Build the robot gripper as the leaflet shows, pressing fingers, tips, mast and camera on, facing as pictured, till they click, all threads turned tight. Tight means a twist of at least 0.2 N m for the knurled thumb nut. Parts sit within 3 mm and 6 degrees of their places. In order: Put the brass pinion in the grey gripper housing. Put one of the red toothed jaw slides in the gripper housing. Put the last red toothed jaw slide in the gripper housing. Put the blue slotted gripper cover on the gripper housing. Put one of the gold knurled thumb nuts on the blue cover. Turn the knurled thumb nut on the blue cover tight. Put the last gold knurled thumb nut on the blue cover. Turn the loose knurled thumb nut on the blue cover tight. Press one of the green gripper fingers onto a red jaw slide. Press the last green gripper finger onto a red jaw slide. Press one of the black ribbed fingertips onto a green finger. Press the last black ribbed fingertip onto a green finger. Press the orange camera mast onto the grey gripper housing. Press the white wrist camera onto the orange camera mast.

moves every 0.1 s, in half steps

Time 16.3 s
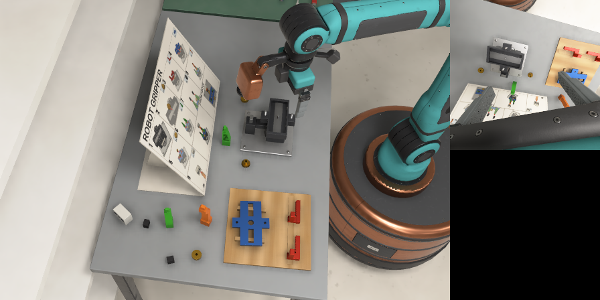C558 R545742446500600500533500406110

R502498501
E499510
E498535
E495569
E493601
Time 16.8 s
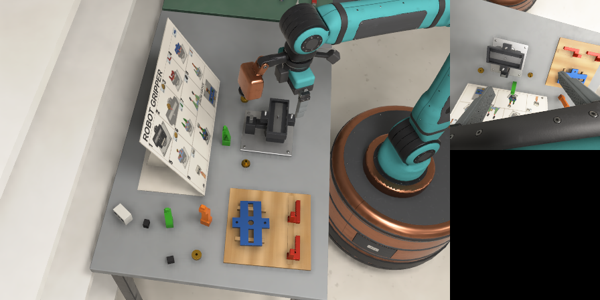C558 R545742446500600500533500406110

E492619
E492620
E493601
E495567
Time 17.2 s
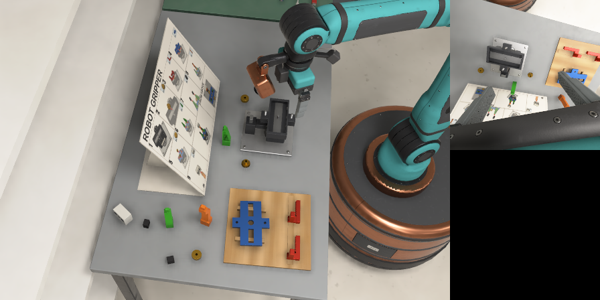C558 R545742446500600500533500406110

hold
hold
hold
hold
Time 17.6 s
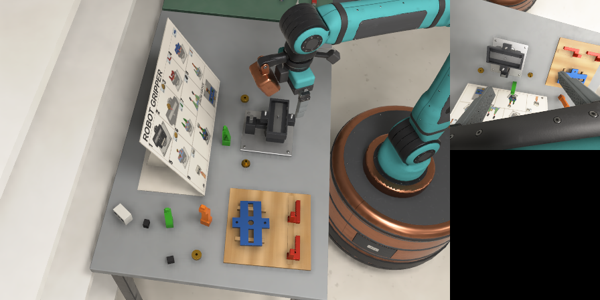C558 R545742446500600500533500406110

hold
hold
R498508499
R491522497500502500460
R479548493500506500460
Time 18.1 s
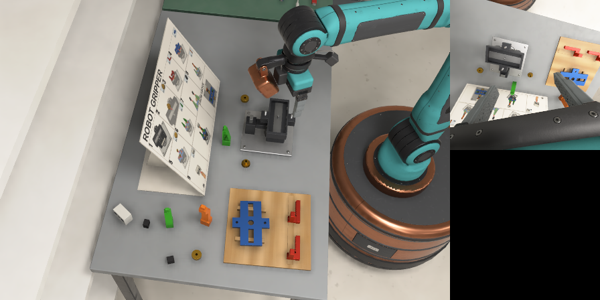C558 R544745446500600500532500405085

R469572487500510500460
R457596484500514500460
R450610480500516500500
R447618481499518502500
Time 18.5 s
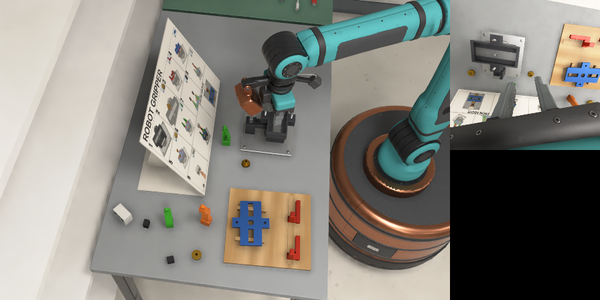C558 R536762443501600500524500403034

R447620480499518502500
R449618482500520502500
R449618482500518502500
R454616482500518502500
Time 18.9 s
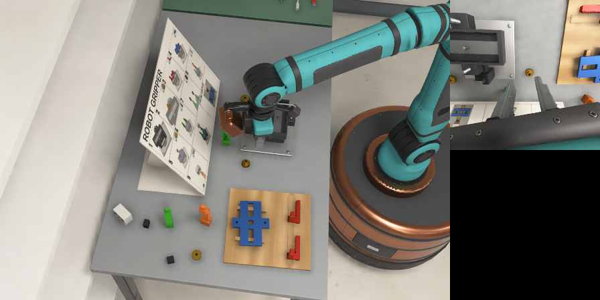C558 R526784439500600500513500401034

R460608484500516502500
R473594489500514500500
R482576494500510500500
R492554497
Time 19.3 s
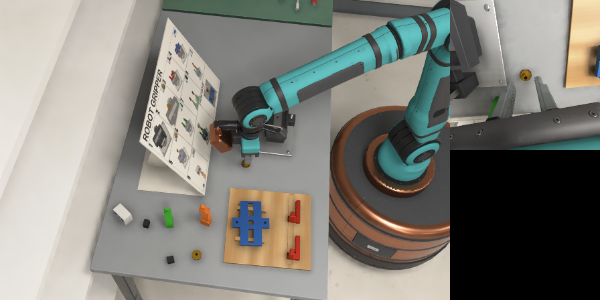C558 R521801437501600500504500400034

R496532500
R500514500
hold
hold
R502498500
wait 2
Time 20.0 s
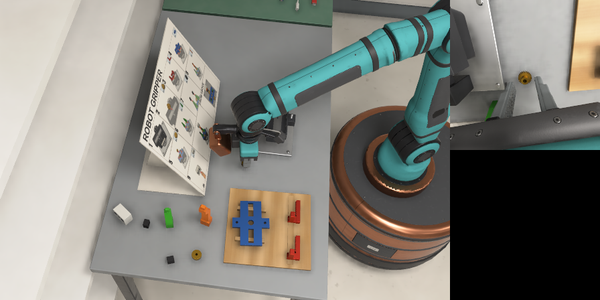C558 R521804437500600500504500400034

hold
R502496500
R504494502
hold
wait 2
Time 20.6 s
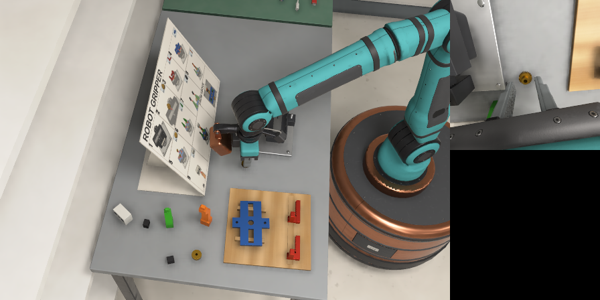C558 R521804438500600500504500400034

R500508500500502502500
R500518500
R502524500
R502520500
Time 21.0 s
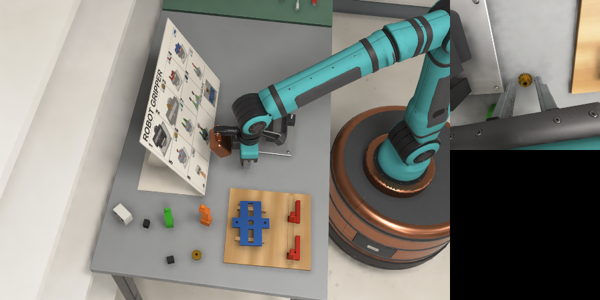C558 R521807437500600500503500400034

R502514500
R502508500
R502504500
hold
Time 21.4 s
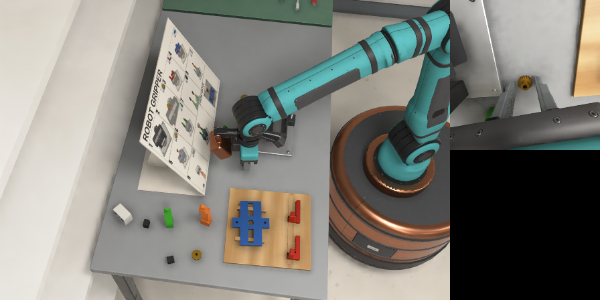C558 R521809437499600500503500400034

hold
R502498500498500500466
hold
hold
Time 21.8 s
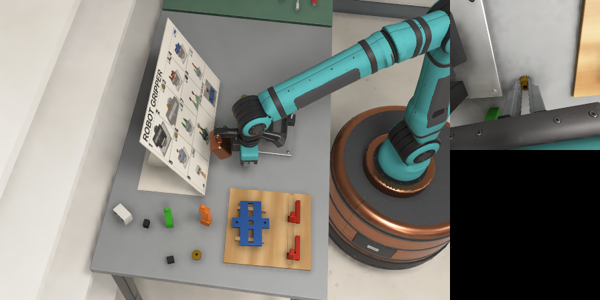C558 R521809437500600499503499400012

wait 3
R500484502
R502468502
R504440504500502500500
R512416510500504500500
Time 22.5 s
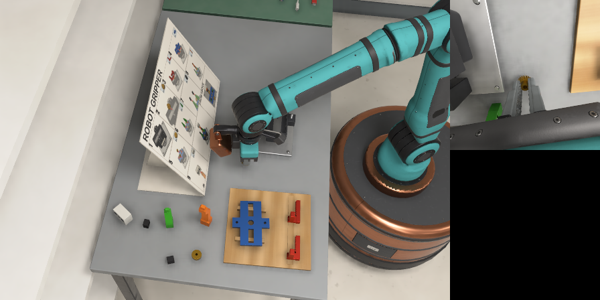C558 R521805438500600499503499400012

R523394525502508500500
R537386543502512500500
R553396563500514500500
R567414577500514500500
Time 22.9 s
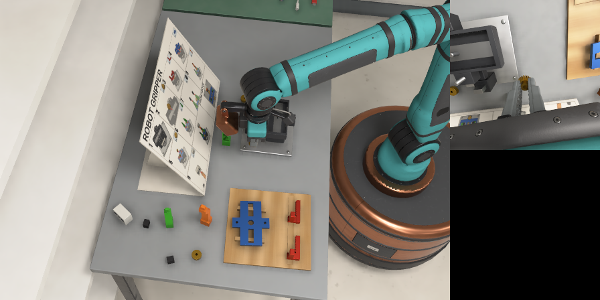C558 R527786444499600500497500400012

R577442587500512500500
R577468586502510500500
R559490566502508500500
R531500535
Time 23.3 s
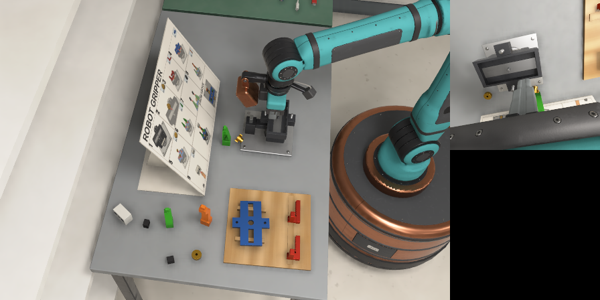C558 R539778459499600500490500401000

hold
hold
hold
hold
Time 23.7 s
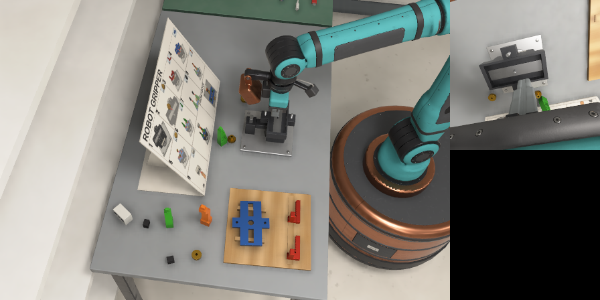C558 R540779460499600500489500401000

hold
R495498490
R481500478500500500534
R456504463500502500500
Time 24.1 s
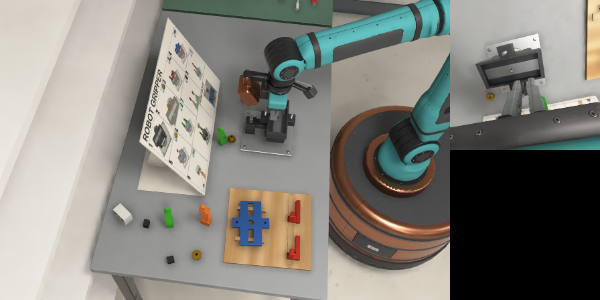C558 R538779458499600500489500401023

R429510456500504500500
R408524466500506500500
R397540484498506500500
R408554508498506500500
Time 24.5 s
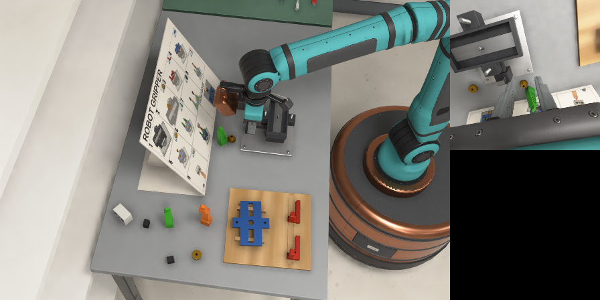C558 R522784452500600500486500401034

R424560523
R450562530500504500500
R464560528
R477558522500504500500
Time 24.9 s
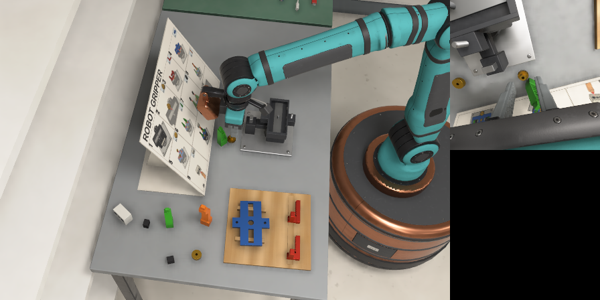C558 R512796457500600500484500401034

R487554516
R493544509
R499530506
R500514502
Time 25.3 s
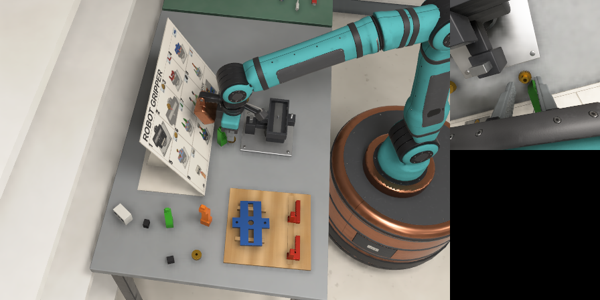C558 R511804459500600500483500402034

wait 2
R502498500
hold
R502500500
R502508500500490502500
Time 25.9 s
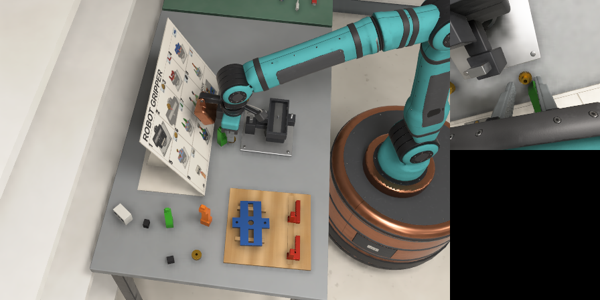C558 R511804459500600500483500402034

R502518500500482502500
R504522499500482500500
R504518499
R502514500
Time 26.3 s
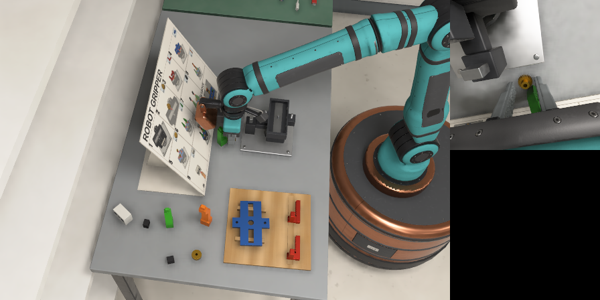C558 R511808459500600500492500400034

R502510500
hold
hold
hold
R502498500500500500466
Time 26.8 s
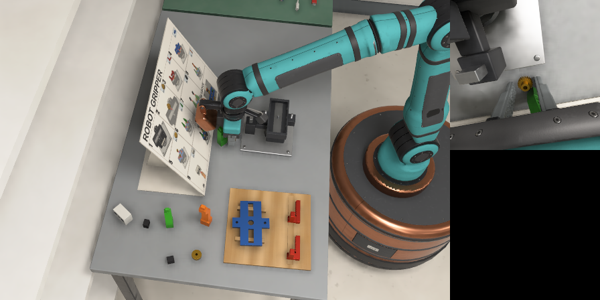C558 R511809459500600500491500400034

hold
hold
hold
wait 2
R502484500
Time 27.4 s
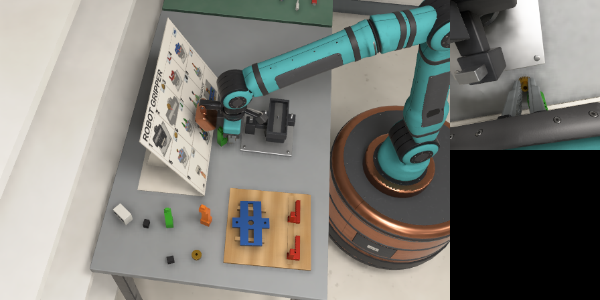C558 R511809459500600500491500400012

R502468500
R504438500
R508414501
R526392504
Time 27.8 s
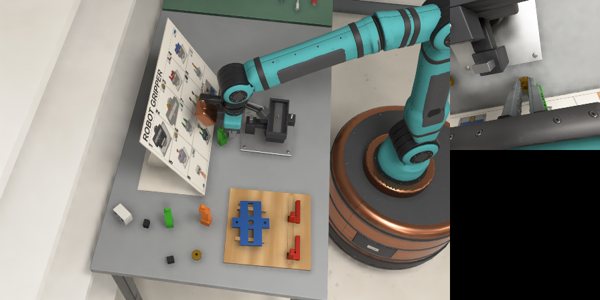C558 R511801459500600500491500400012

R549386508
R579396511500498500500
R600414515
R614442519
